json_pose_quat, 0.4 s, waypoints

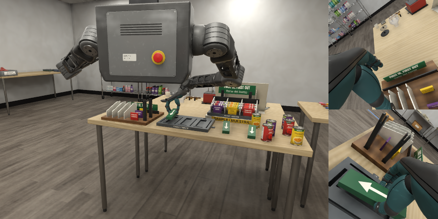R 560 -3 71, 2 -2 -100, 13 99 -2, 35, tips 15 22 124, 21 71 126, 5 72 125, -12 72 122. L 564 296 334, 0 0 -100, -100 0 0, 96, tips 15 12 123, 21 -106 124, 4 -106 125, -13 -107 122. Base. Camera -834 -244 431, 95 21 -24, 21 -98 0
{"right": {"position": [0.560, -0.003, 0.071], "rotation": [0.012, 0.064, 0.998, -0.010], "gripper": 0.035, "thumb": [0.015, 0.022, 0.124], "index": [0.021, 0.071, 0.126], "middle": [0.005, 0.072, 0.125], "ring": [-0.012, 0.072, 0.122]}, "left": {"position": [0.564, 0.296, 0.334], "rotation": [0.000, -0.707, 0.707, 0.000], "gripper": 0.096, "thumb": [0.015, 0.012, 0.123], "index": [0.021, -0.106, 0.124], "middle": [0.004, -0.106, 0.125], "ring": [-0.013, -0.107, 0.122]}, "base": [0.000, 0.000, 0.000]}

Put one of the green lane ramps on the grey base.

{"right": {"position": [0.559, -0.002, 0.058], "rotation": [0.014, 0.065, 0.998, -0.009], "gripper": 0.020, "thumb": [0.016, 0.044, 0.118], "index": [0.021, 0.059, 0.123], "middle": [0.004, 0.066, 0.124], "ring": [-0.012, 0.069, 0.121]}, "left": {"position": [0.564, 0.295, 0.334]}}
